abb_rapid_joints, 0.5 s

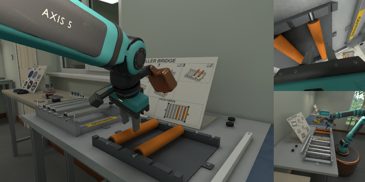R joints 4 -28 130 13 52 13, 470 9 66, 45 14 -88, 31 90 31, 35. Camera 14 -207 248, 91 39 -16, 39 -92 -1
MoveAbsJ [4.2,-27.7,130.0,13.0,51.8,12.8], vmax, fine, tool0;
g_MoveTo 35.3;

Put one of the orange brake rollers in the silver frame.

MoveAbsJ [2.7,-24.7,132.4,13.2,46.3,13.0], vmax, fine, tool0;
g_MoveTo 34.8;
